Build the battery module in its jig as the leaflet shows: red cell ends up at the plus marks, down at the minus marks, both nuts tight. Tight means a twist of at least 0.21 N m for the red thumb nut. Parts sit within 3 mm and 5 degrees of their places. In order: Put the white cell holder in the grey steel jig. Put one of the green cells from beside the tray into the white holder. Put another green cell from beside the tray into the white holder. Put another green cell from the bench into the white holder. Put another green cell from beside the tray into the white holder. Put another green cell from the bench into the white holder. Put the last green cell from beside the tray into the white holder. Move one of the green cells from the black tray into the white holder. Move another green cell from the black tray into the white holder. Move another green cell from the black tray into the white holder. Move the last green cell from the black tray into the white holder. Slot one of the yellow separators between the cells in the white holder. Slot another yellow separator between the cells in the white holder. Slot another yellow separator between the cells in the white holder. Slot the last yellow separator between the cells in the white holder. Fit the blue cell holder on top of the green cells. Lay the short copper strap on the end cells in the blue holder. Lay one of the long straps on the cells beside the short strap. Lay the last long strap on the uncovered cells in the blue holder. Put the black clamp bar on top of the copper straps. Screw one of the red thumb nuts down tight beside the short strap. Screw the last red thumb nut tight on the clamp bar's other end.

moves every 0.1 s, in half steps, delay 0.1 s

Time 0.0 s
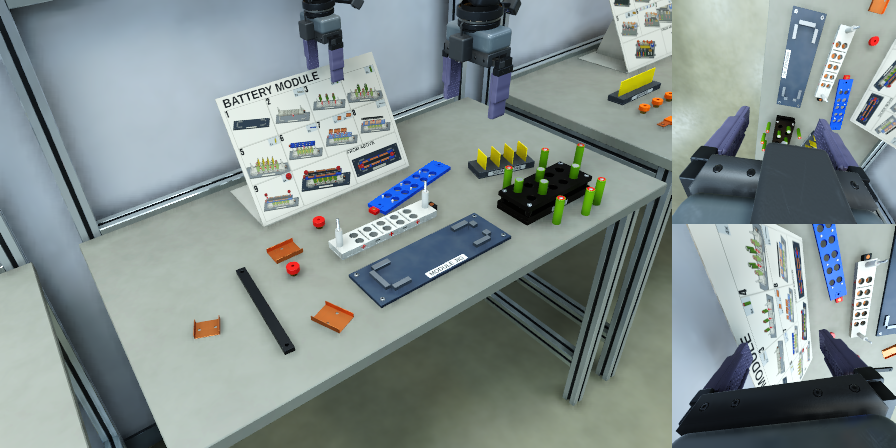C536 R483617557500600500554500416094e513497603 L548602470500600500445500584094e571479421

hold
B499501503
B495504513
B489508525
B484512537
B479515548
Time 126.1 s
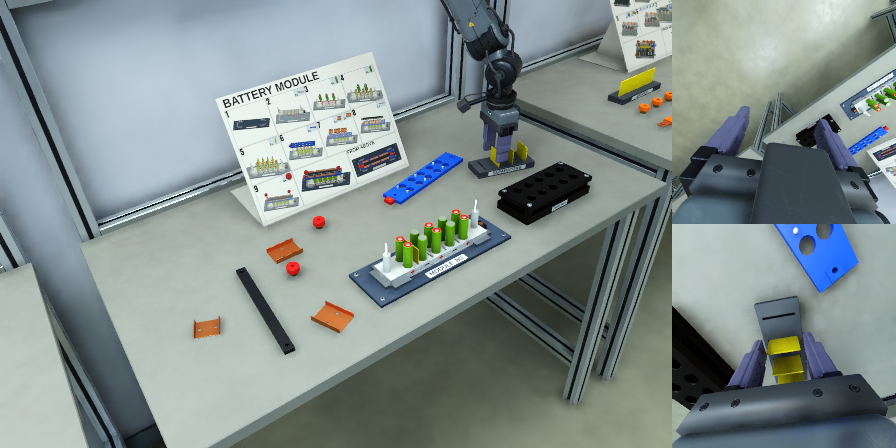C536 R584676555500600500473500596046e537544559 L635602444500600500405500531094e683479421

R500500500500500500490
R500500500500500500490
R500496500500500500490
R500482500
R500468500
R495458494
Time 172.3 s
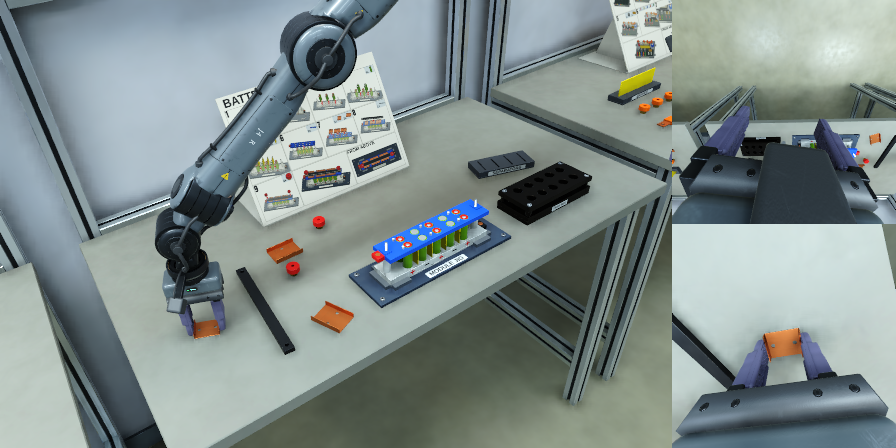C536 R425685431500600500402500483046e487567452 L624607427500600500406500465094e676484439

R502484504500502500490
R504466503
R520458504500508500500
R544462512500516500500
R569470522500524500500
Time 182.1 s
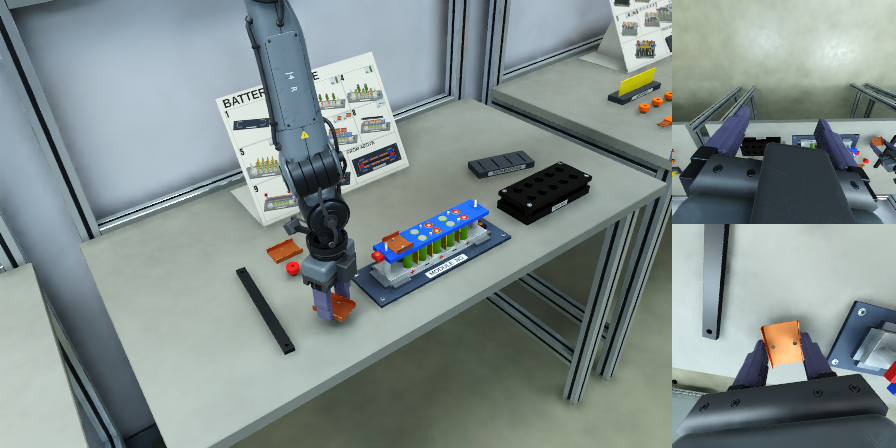C536 R486678435500600500553500585046e473534447 L624607427500600500406500465094e676484439

R550452538500464500500
R552452541500462500500
R552454541500462500500
R552458541502462499500
R552464541502464499500
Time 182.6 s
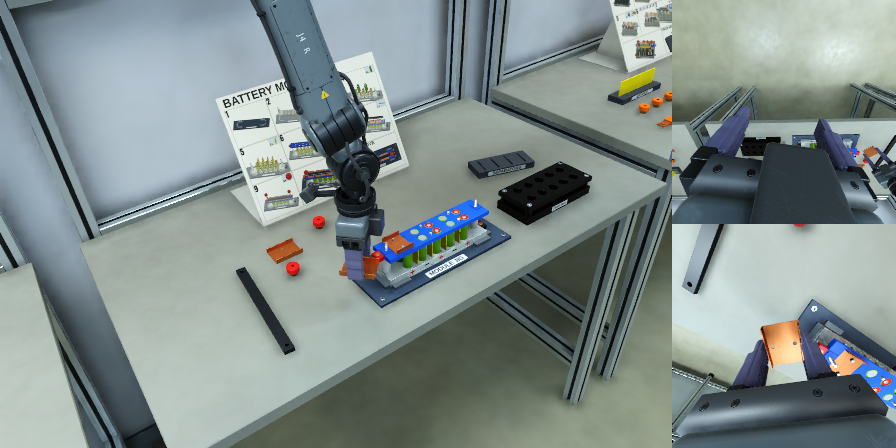C536 R499664445500600500522500598046e472523443 L624607427500600500407500465094e676484439

R552472541500464500500
R553478541500462500500
R554482542500462500500
R552484541500464500500
R552486541500464500500
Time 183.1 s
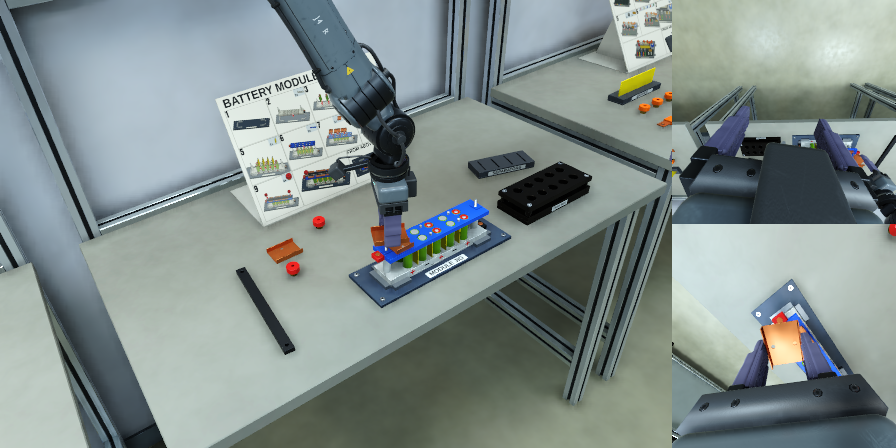C536 R513656457500600500485500599046e472522443 L624607427500600500407500465094e676484439

R551486540500462500500
R550486538500464500500
R547490537500468500500
R537506529500476500500
R523522520500482500500
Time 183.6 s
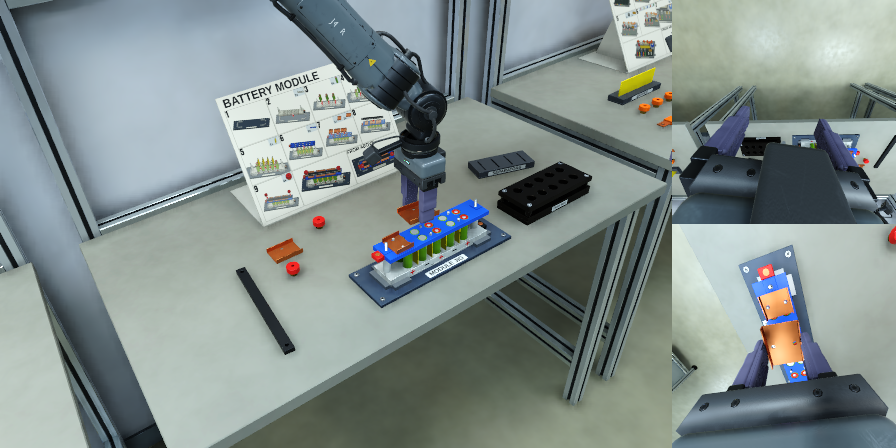C536 R527653468499600500453499588046e471530448 L624607427500600500406500465094e676484439

R512534510
R504538503
R502530499
R499518498
R499510498
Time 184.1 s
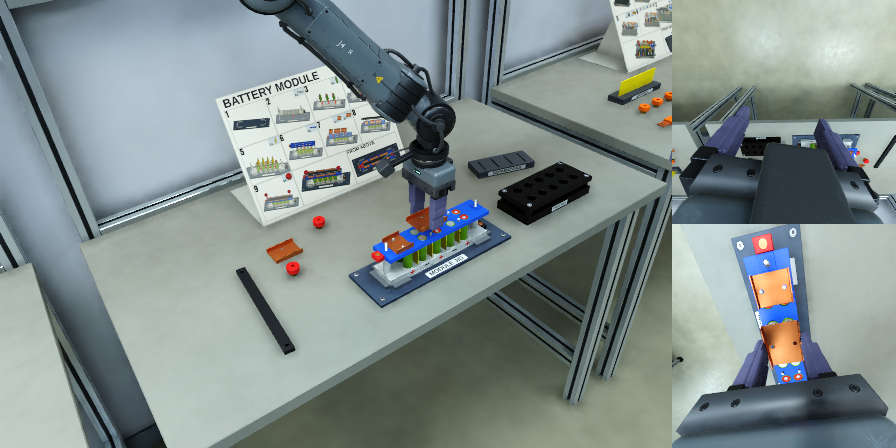C536 R531661471499600500446499584046e472540453 L624607427500600500407500465094e676484439

R500506500
hold
hold
R500500500500498500500
R500500500
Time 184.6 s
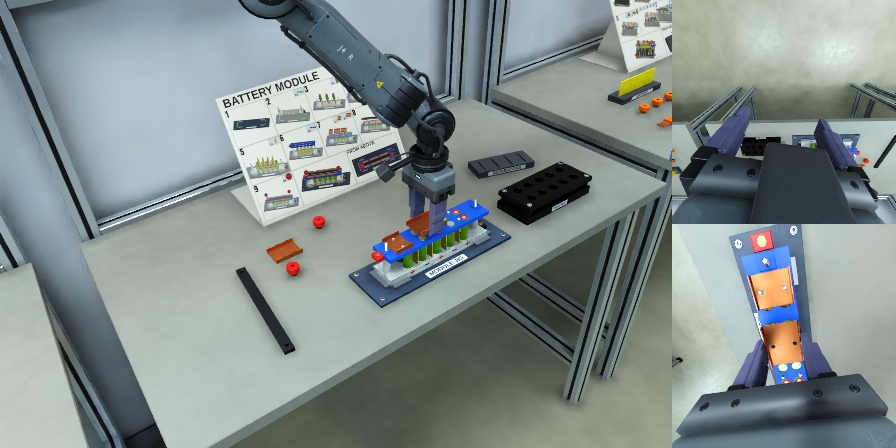C536 R531663471499600500446499584046e472541453 L624607427500600500406500465094e676484439

hold
hold
R497506499
R496514497500498500500
R498516496
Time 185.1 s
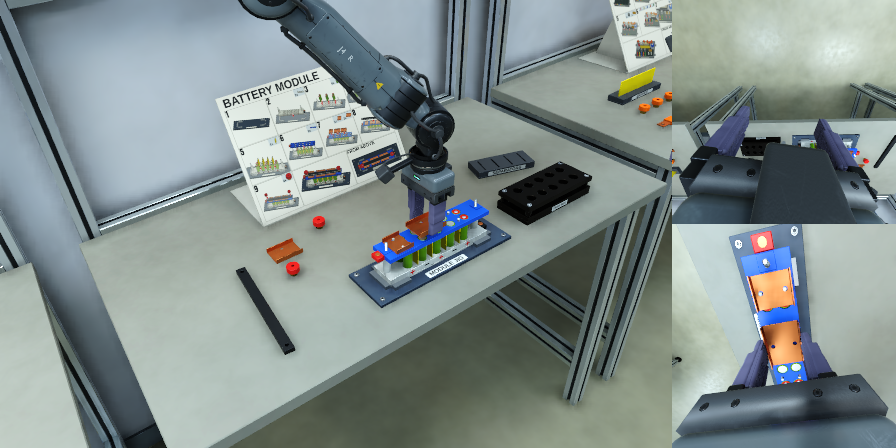C536 R530664471499600500445499584046e472541453 L624607427500600500406500465094e676484439

R499512498
R500508500
hold
hold
R500500500500500500514
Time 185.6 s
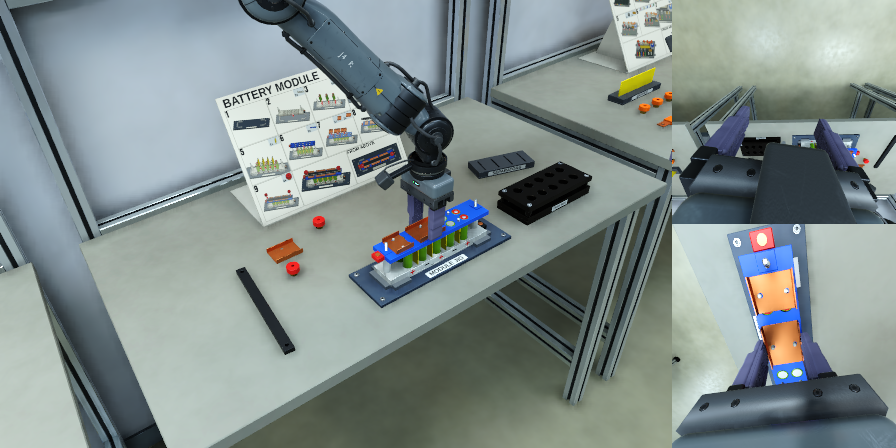C536 R530666470499600500445500583046e473543454 L624607427500600500407500465094e676484439

hold
hold
hold
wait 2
R500498500
R496484502
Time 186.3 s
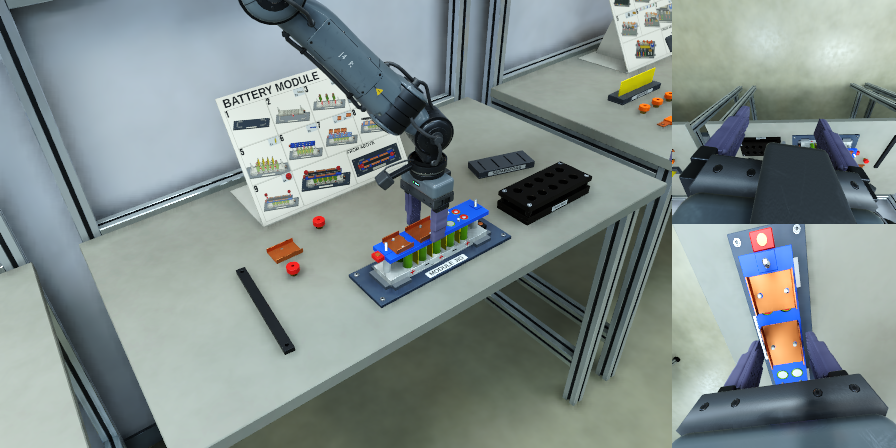C536 R530666470499600500445500583060e473543454 L624607427500600500406500465094e676484439

R490470503
R471474505
R453484508
R427496514
R407506519
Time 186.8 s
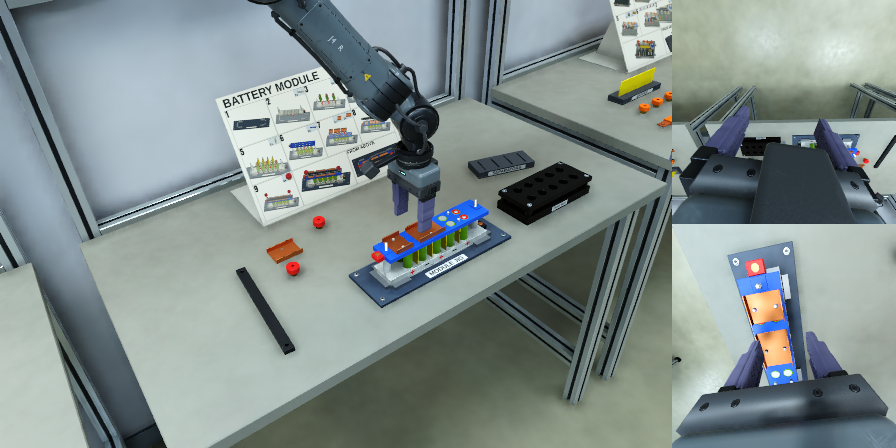C536 R522661472499600500445500583060e471535451 L624607427500600500406500465094e676484439

R398510519
R398512519
R396516520
R396520520500502500500
R398520519
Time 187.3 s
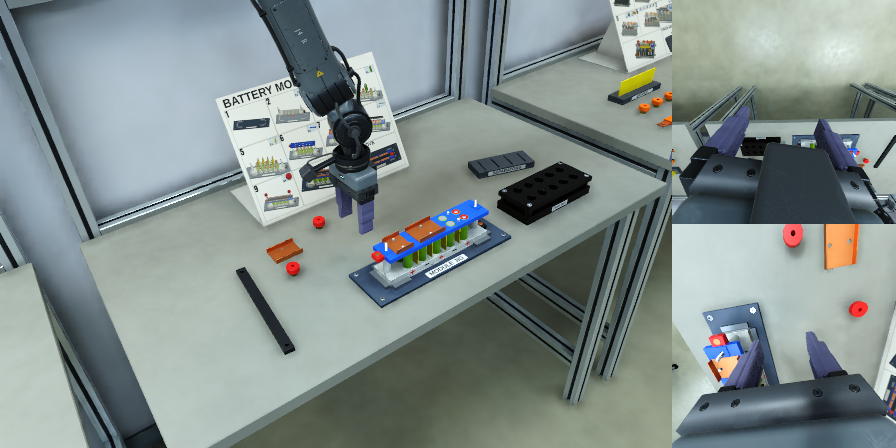C536 R493664477500600500445500583060e470527449 L624607427500600500406500465094e676484439

R399520521
R397520522
R401520520500500500500
R416522515
R435524512
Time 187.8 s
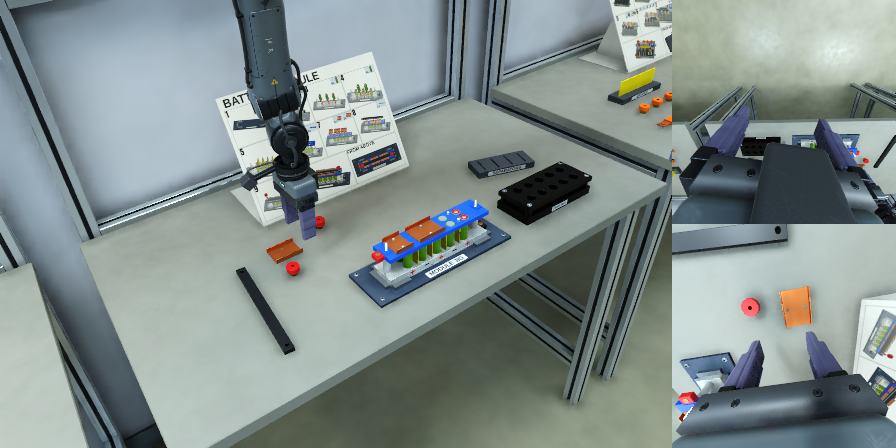C536 R465670482500600500445500584060e470530453 L624607427500600500406500465094e676484439

R460530509
R479534503
R494528501
R498516501
R500510500
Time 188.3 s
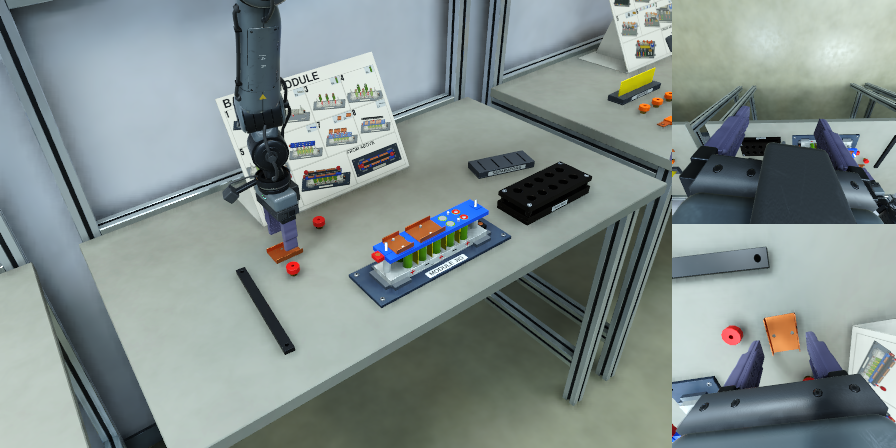C536 R458678484500600500445500584060e470537459 L624607427500600500407500465094e676484439

R499506498
hold
hold
hold
R501516497
R501532497
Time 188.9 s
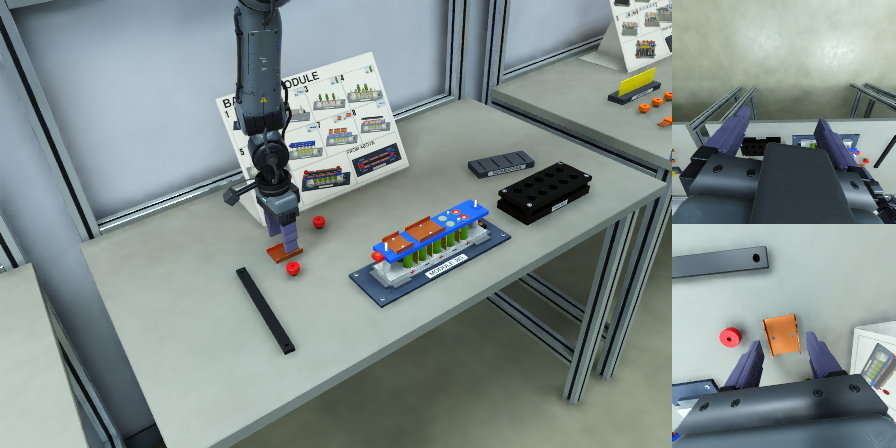C536 R457679484500600500445500584060e470539460 L624607427500600500406500465094e676484439

R502530499
R498518501
R497508499
hold
hold
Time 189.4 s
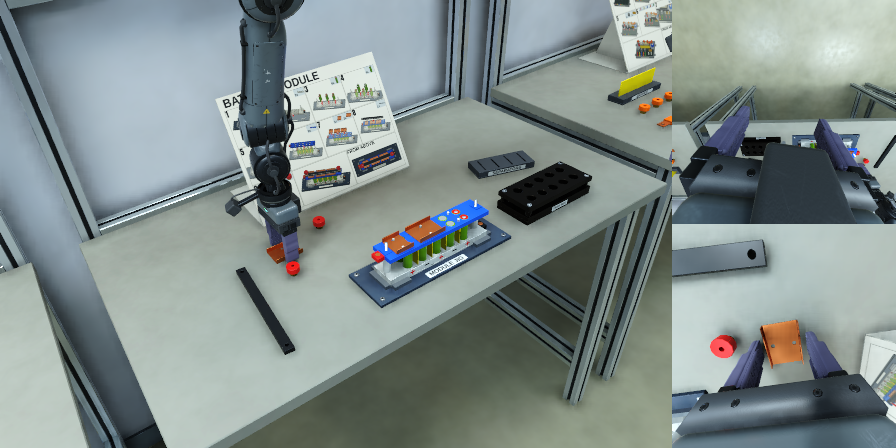C536 R457685484500600500445500584060e472544462 L624607427500600500406500465094e676484439

R502500499500502500460
R500502500500502500460
R500502500500500500460
hold
hold
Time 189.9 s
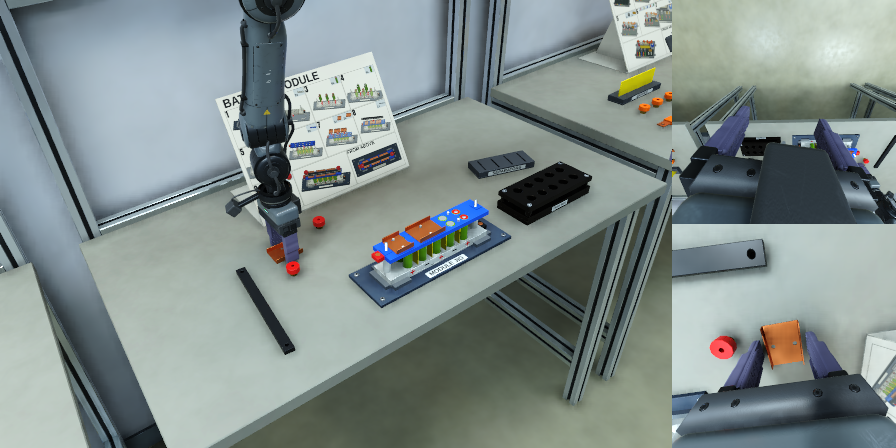C536 R457685484500600500446500584056e472544463 L624607427500600500406500465094e676484439

R500500500500500500460
R500500500500500500490
R500496500500500500490
R503480501500500500490
R509464500
R526460498
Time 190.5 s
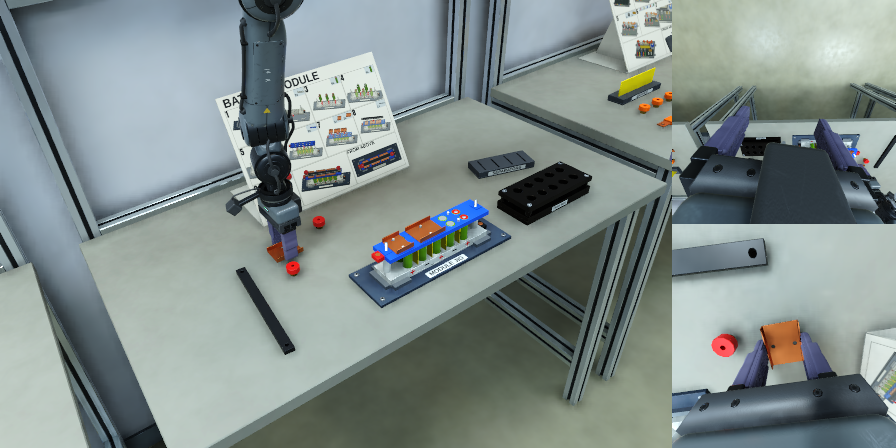C536 R458683484500600500446500584046e471542462 L624607427500600500406500465094e676484439

R550462498
R577466498
R594470496
R603470496
R603470496
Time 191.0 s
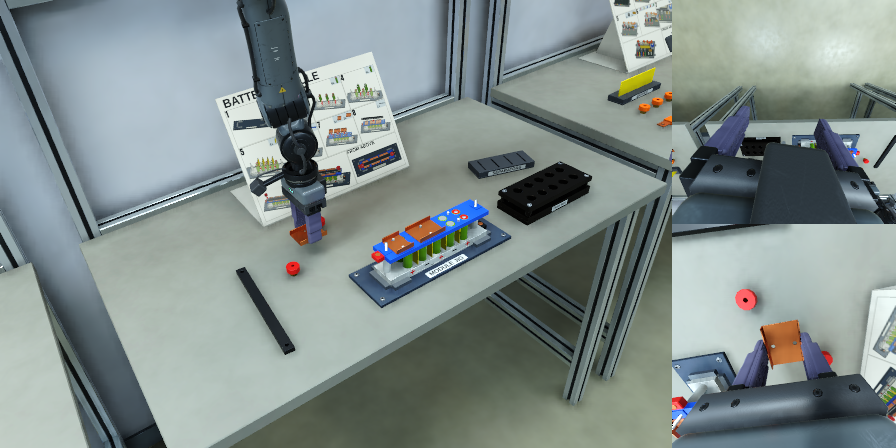C536 R474673483499600500446500584046e470533455 L624607427500600500406500465094e676484439

R601470497
R603470496
R603470496
R603468496
R603468496
